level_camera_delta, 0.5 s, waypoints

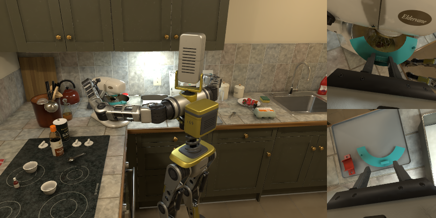R 225 726 1801, 3 90 -44, -100 0 -8, 64. L -405 635 1494, 31 78 55, 87 0 -50, 35. Base. Camera 842, 0 42 91, 100 -1 0

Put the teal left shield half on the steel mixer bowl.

R498501503500500500500 L500503500500500500465 B500500500
